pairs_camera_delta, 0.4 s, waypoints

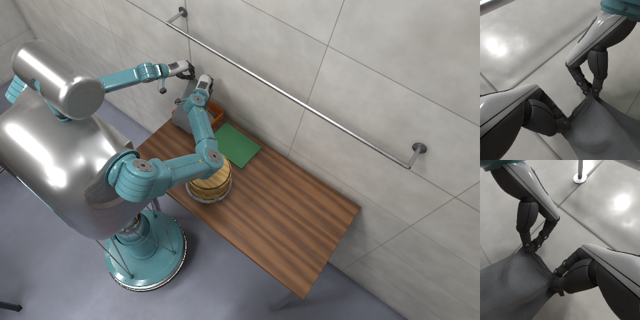R -147 -330 1489, 11 -5 99, 26 -96 -8, 0, tips 15 41 125, 24 51 126, 2 47 126. L -217 -382 1505, 43 17 89, -73 64 23, 0, tips 16 -38 125, 17 -51 125, 4 -47 126. Base. Camera 1372, 6 -50 -87

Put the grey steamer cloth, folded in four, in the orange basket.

R: position x=+8 y=-7 z=+7 rotation rx=+1.6 ry=+0.4 rz=-0.5 grip=+1 thumb thumb_x=+2 thumb_y=+22 thumb_z=-9 index index_x=-4 index_y=-14 index_z=-6 middle middle_x=+2 middle_y=-7 middle_z=-4 | L: position x=+8 y=-7 z=+7 rotation rx=+0.8 ry=+1.3 rz=-0.7 thumb thumb_x=+1 thumb_y=-24 thumb_z=-9 index index_x=+3 index_y=+15 index_z=-6 middle middle_x=+1 middle_y=+7 middle_z=-4 | base forward=+0 left=+0 turn_left=+0.0
